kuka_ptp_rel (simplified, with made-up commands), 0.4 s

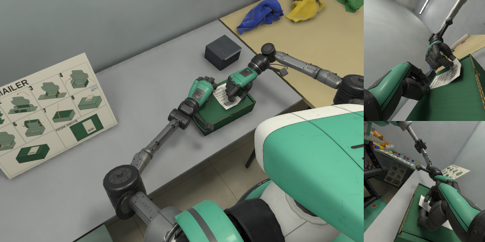R joints 67 49 -75 65 140 -82 -86, 478 -197 880, -25 39 -88, 0 91 40, 10, tips 18 28 107, 18 63 108, 7 44 74, -10 41 65, -22 39 59. L joints 67 22 -91 78 61 11 2, 561 -143 890, 39 -62 -68, -30 61 -73, 6, tips 16 -37 124, 21 -58 126, 4 -58 125, -12 -58 122, -28 -61 109. Torso joints 267. Base. Camera 14 300 1777, 45 -26 -85, -47 -88 2

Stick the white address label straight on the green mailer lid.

R: PTP_REL {A1 -0.13, A2 0.43, A3 0.34, A4 -0.78, A5 0.03, A6 -1.09, A7 -0.61}
R: GRIP(11.0)
R: SET_thumb({thumb_x -0.1, thumb_y -0.9, thumb_z -1.0})
L: PTP_REL {A1 0.04, A2 -0.07, A3 -0.05, A4 -0.10, A5 0.00, A6 0.02, A7 0.05}
L: GRIP(26.4)
L: SET_thumb({thumb_x -1.6, thumb_y -1.1, thumb_z 0.6})
